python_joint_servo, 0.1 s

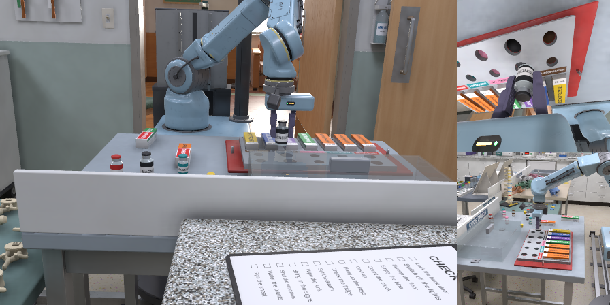R joints -63 47 -57 97 -116 -72 11, 529 249 940, 0 0 -100, 2 -100 0, 27. Torso joints 489. Base. Camera 1495 142 1189, -95 0 -30, -1 100 3
arm.servo_j([-1.100, 0.818, -0.987, 1.686, -2.025, -1.257, 0.190])
arm.gripper.move(0.027)
torso.move(0.489)
base.move(0.000, 0.000, 0.000)

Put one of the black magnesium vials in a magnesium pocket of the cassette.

arm.servo_j([-1.131, 0.836, -0.971, 1.712, -2.013, -1.215, 0.189])
arm.gripper.move(0.025)
